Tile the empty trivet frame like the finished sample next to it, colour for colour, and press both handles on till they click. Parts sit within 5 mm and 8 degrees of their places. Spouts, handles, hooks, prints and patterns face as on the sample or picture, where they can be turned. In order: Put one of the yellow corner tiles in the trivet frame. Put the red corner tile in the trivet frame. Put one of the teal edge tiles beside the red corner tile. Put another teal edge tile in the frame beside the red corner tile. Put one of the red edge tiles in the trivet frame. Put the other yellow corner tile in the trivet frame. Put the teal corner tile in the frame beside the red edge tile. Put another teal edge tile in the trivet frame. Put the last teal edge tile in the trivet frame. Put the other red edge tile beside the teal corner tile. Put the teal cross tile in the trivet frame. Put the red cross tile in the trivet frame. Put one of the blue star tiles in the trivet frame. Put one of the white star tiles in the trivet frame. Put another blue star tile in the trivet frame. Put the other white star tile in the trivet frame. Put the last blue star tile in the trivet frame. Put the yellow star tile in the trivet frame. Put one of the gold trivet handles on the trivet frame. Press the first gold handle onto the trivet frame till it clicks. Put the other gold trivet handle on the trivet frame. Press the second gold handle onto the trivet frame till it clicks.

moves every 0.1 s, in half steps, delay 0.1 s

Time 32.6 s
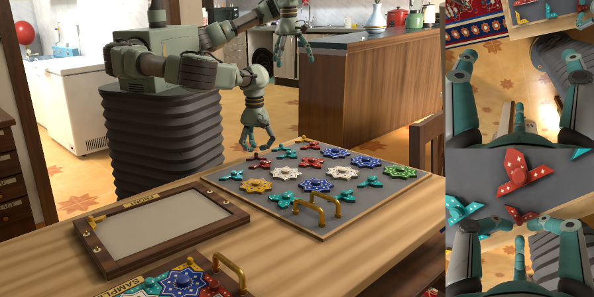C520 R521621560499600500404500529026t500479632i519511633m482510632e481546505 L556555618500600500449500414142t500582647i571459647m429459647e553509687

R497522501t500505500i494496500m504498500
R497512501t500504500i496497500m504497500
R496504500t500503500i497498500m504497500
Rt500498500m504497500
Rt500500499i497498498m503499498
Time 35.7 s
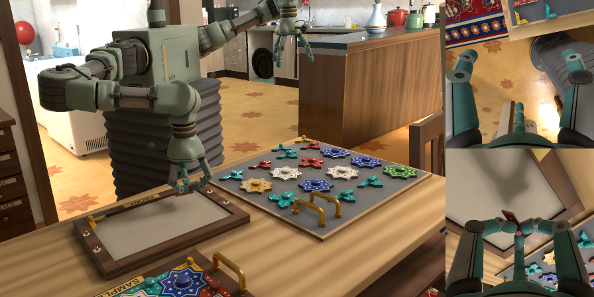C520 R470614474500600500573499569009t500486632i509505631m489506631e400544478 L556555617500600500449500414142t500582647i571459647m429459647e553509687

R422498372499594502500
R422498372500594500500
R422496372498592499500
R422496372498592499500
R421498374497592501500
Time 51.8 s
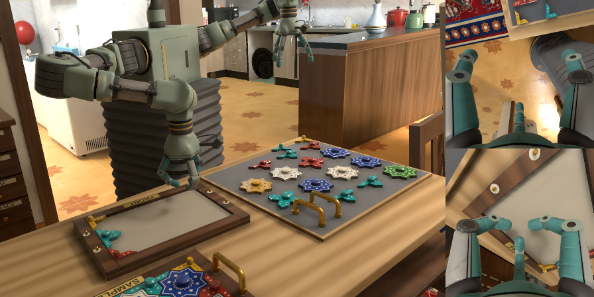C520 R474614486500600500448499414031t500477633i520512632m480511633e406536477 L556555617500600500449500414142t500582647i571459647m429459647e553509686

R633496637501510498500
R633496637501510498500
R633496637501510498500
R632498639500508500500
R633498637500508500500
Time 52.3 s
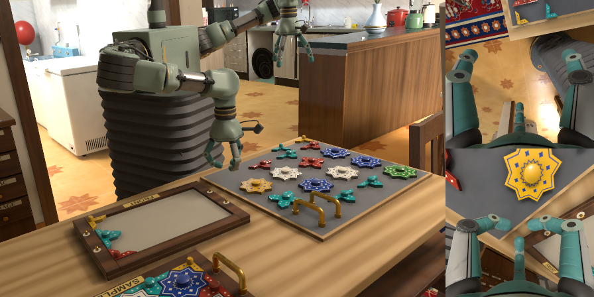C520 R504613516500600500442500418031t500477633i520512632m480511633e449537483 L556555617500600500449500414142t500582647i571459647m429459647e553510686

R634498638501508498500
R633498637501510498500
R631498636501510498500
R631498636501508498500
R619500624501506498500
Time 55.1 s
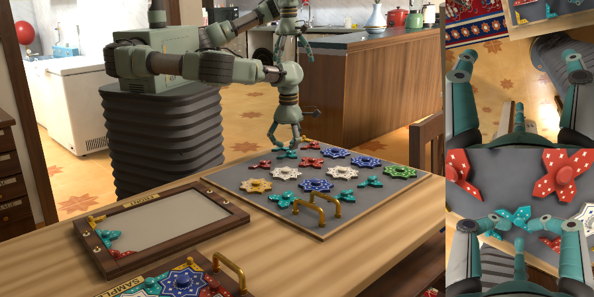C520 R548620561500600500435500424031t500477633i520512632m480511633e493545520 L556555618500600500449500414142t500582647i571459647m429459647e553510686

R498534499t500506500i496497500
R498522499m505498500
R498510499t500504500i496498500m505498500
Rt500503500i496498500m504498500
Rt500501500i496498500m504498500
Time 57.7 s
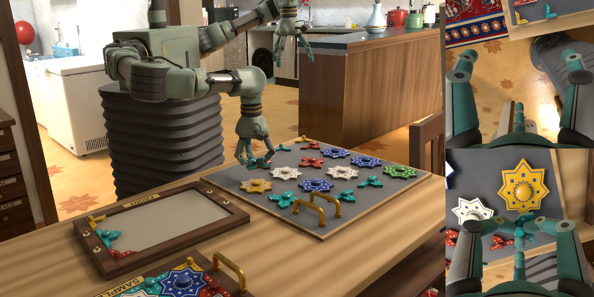C520 R513614512500600500409500542015t500484631i513507631m487507631e449544483 L556555617500600500449500414142t500582647i571459647m429459647e553510687

R411498384500592500500
R411498384500594500500
R412496385500594500500
R413496383499594502500
R413496383499592502500
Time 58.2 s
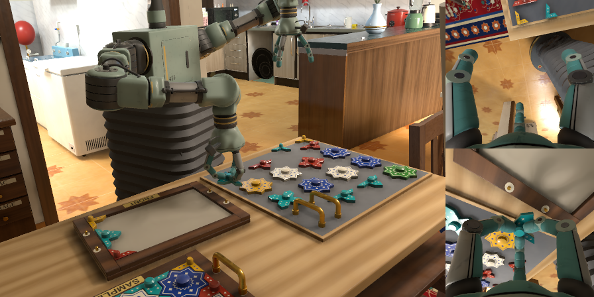C520 R495614488500600500454500589015t500484631i513507631m487507631e426546477 L556555617500600500449500414142t500582647i571459647m429459647e553510687

R413498383499592502500
R411498384500592500500
R411498384500594500500
R412496385500594500500
R412496385499594502500
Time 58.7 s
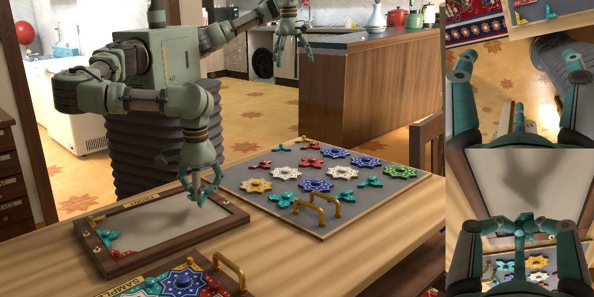C520 R478614464500600501518499598015t500484631i513507631m487507631e409546477 L556555617500600500449500414142t500582647i571459647m429459647e553510687

R414496386497592501500i494496496m506495496
R412500385497592501500
R419508394498580499500
R429522409500556500500
R448528434500532500500
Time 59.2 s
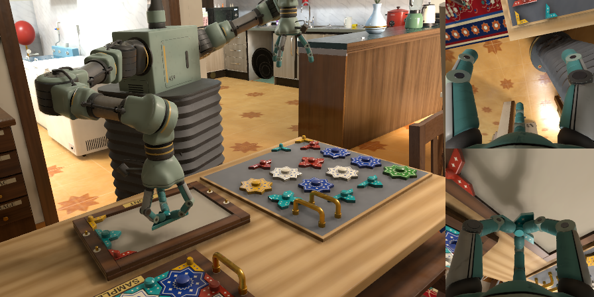C520 R461616442500600501570499571015t500484631i513507631m487507631e401547478 L556555617500600500449500414142t500582647i571459647m429459647e553510686

R470526464
R488518486
R497508498
hold
hold
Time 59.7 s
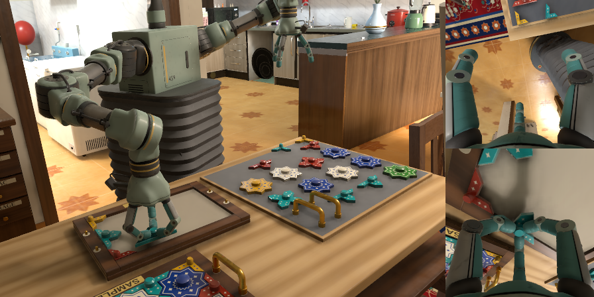C520 R458620437500600500574500567015t500484631i513507631m487507631e401549478 L556555617500600500449500414142t500582647i571459647m429459647e553510686

R500498504
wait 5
R500496504
R501494505
hold
hold
R500496504
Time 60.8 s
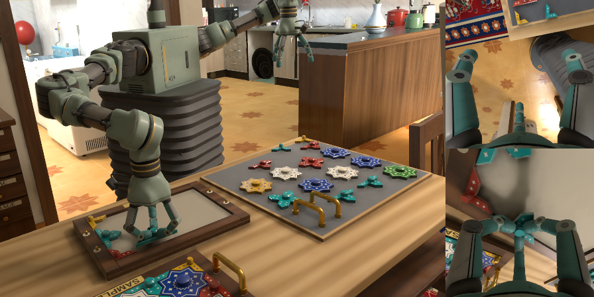C520 R458620437500600500574500567015t500484631i513507631m487507631e401549478 L556555617500600500449500414142t500582647i571459647m429459647e553510686

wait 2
R500498504500498500500
R499500506500496500500
R498500508500494500500
R498502508i495495497m507496496
R499506506
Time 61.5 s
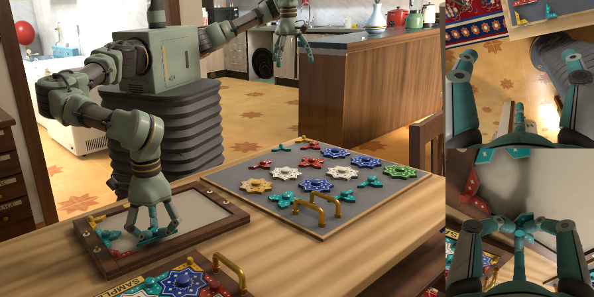C520 R458620438500600501573500569015t500484631i513507631m487507631e401549478 L556555617500600500449500414142t500582647i571459647m429459647e553510686

R500512504
R502512501
R504512498t500504498i496497497m505497497
R504508498t500501499i498499499m502499499
R502504497t500499500i501500500m499500500
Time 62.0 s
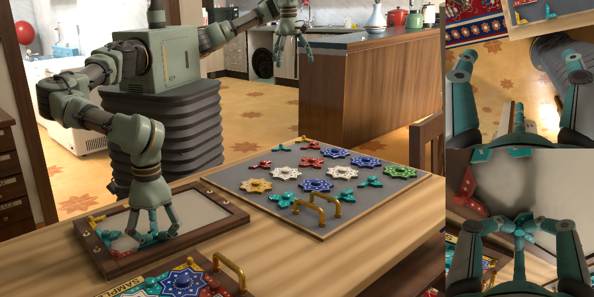C520 R458623438500600501572500569015t500483632i514507631m487507631e402550478 L556555617500600500449500414142t500582647i571459647m429459647e553510686

Rt500498500i502501500m498501500
R500498500t500497500i503502500m497502500
Rt500497500
Ri502501500m498501500
Rt500498500
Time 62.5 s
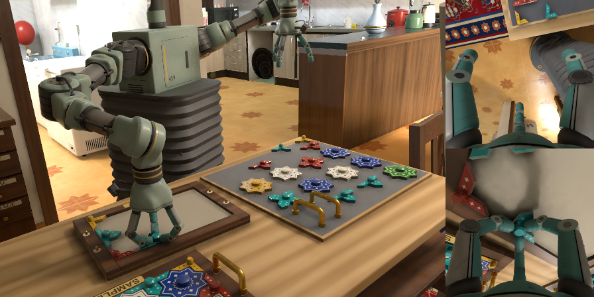C520 R459624437500600501572500569023t500480631i517508631m484509631e403550478 L556555617500600500449500414142t500582647i571459647m429459647e553510686

hold
R498492503t500498500i501501500
R498482503t500499500
R506464513498496499500t500501500m499501500
R518446532498488499500t500501501i501501501m498501501
R533442557500470500500t500498501i502502501m497502501
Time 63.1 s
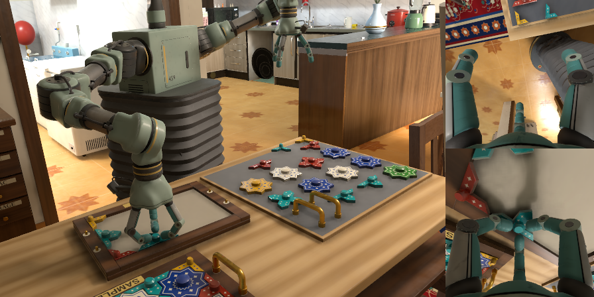C520 R460620438500600500571500571025t500479631i518509631m483509632e401549478 L556555617500600500449500414142t500582647i571459647m429459647e553510686

R548452580500446500500m497502501
R558470595500428500500
R562484602500416500500
R565492606500412500500i501501500
R567494607500410500500
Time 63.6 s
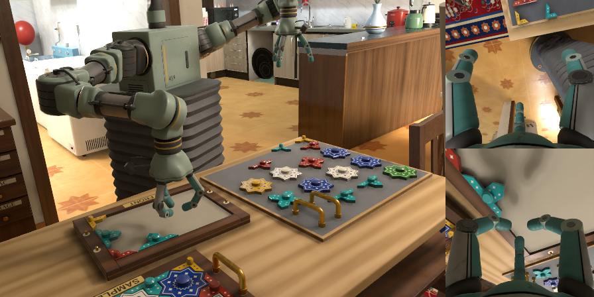C520 R471614456500600500531500595030t500477632i520511632m480511633e404547477 L556555617500600500449500414142t500582647i571459647m429459647e553510686

R567496607500410500500e550492495
R566496609500410500500e559492495
R564496608500410500500
R564496608500412500500
R565498606500412500500
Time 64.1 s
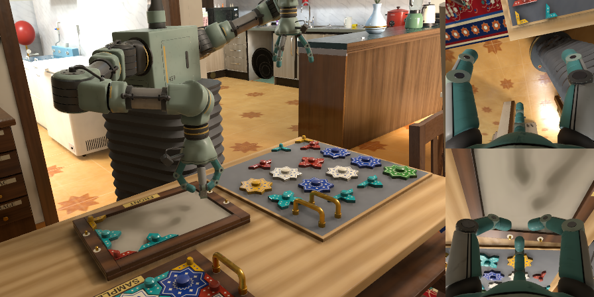C520 R483614475500600500475500597031t500476632i520512632m480511633e411546477 L556555617500600500449500414142t500582647i571459647m429459647e553510686

R565498606500412500500
R565498606502410501500
R564496608503410499500
R564496608503410499500
R565496606501412498500
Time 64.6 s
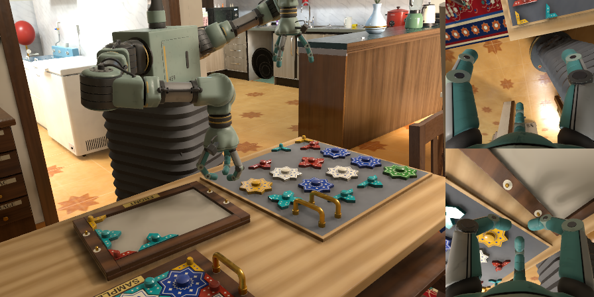C520 R498614499500600500419500558031t500476632i520512632m480511633e431545478 L556555617500600500449500414142t500582647i571459647m429459647e553510686

R565498606500412500500
R565498606500410500500
R565498606500410500500
R565496606501410498500
R564498608501412498500
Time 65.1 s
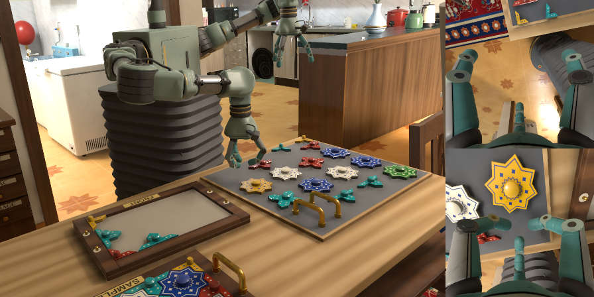C520 R511614520500600500400500499031t500476632i520512632m480511633e452544484 L556555617500600500449500414142t500582647i571459647m429459647e553510686

R564498608501412498500
R562502602500424500500
R555508591500446500500
R541512571500470500500
R524510542501486498500
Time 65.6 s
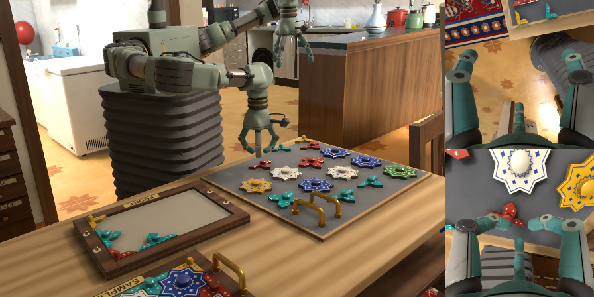C520 R524615539499600500412499453031t500476632i520512632m480511633e471543495 L556555618500600500449500414142t500582647i571459647m429459647e553510686

R509508520
hold
R497502501
hold
hold
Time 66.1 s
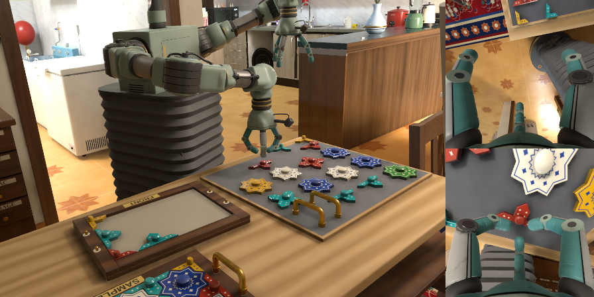C520 R525617542500600500413500451031t500476632i520512632m480511633e473544497 L556555618500600500449500414142t500582647i571459647m429459647e553510687

hold
hold
hold
R497498498
R495498497
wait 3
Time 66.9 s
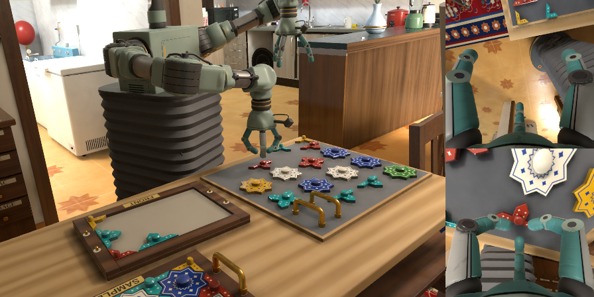C520 R525617541500600500413500451031t500476632i520512632m480511633e472544496 L556555618500600500449500414142t500582647i571459647m429459647e553510687

hold
R497514501
R497530501
R497542501
R497542501t500504500i497498500m504498500
R498534499t500510500i491495500
